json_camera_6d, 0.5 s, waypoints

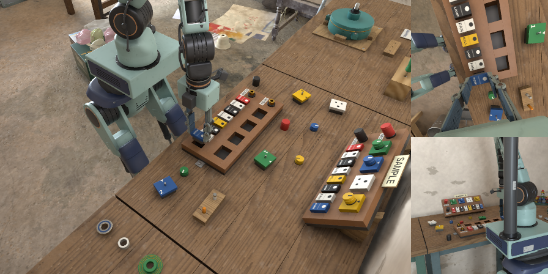R -19 -19 954, -1 67 74, 80 44 -39, 45. Base. Camera 777, 2 -68 -74
{"arm": {"position": [-0.019, -0.019, 0.954], "rotation": [0.593, -0.594, 0.543, 0.805, 0.443, -0.395], "gripper": 0.045}, "base": [0.000, 0.000, 0.000]}

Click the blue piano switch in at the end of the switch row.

{"arm": {"position": [-0.021, -0.014, 0.957], "rotation": [0.603, -0.585, 0.542, 0.798, 0.454, -0.397], "gripper": 0.034}, "base": [0.000, 0.000, 0.000]}
